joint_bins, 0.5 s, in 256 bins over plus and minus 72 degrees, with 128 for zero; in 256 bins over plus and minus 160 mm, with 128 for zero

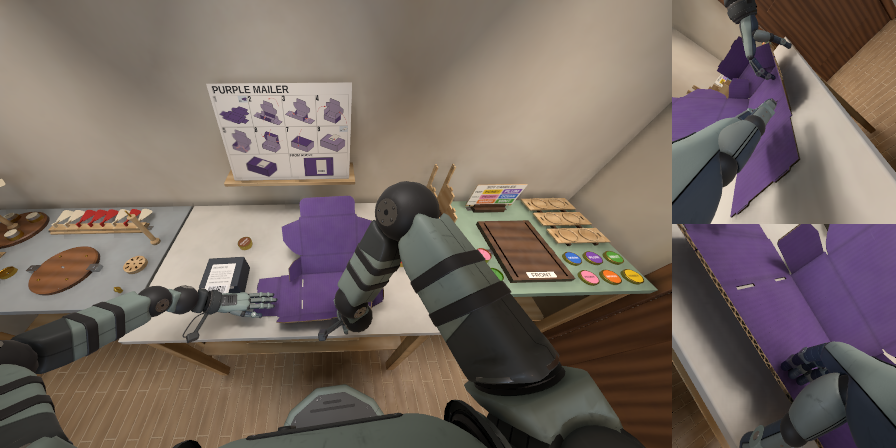R joints 107 -12 28 119 32 36 19, 366 -53 21, -17 -3 -99, 98 14 -17, 72, tips 13 -3 104, 17 81 105, 3 81 105, -10 83 102. L joints 72 61 67 90 22 -29 -138, 416 232 7, 3 -18 -98, -14 97 -18, 25, tips 46 -87 63, 23 -120 81, 3 -129 86, -15 -122 82. Torso joints 775. Base. Camera 127 -6 727, 66 -8 -75, -11 -99 0

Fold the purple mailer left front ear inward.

128 128 128 128 128 128 128 254 128 128 128 129 129 128 128 128 128 128 128 128 124 146 119 154 120 142 121 79 128 128 128 128 128 128 128 128 128 128 128 128 128 128 128 128
